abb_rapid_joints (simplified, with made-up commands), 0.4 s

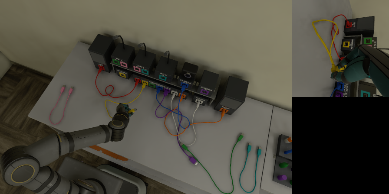R joints -87 32 -105 137 99 45 -146, 459 -23 88, 43 -36 -82, 64 77 0, 3, tips 13 28 105, 13 49 106, 6 38 53. Torso joints 494. Base. Camera 164 -233 1000, 39 17 -91, 37 -93 -1
MoveAbsJ [-87.1,32.3,-105.2,137.4,99.0,45.0,-145.6], v10, fine, tool0;
g_MoveTo 2.6;
Set_thumb [12.6,28.3,105.2];
Set_index [13.2,49.1,106.3];
Set_middle [5.7,37.8,52.9];
Set_torso [494.3];
Set_base [0.0,0.0,0.0];

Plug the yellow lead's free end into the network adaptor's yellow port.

MoveAbsJ [-64.4,32.2,-76.5,122.1,99.5,51.5,-152.5], v300, fine, tool0;
g_MoveTo 0.4;
Set_thumb [14.4,53.3,94.1];
Set_index [18.2,23.6,93.8];
Set_middle [5.7,37.8,53.1];
Set_base [0.1,0.0,0.0];
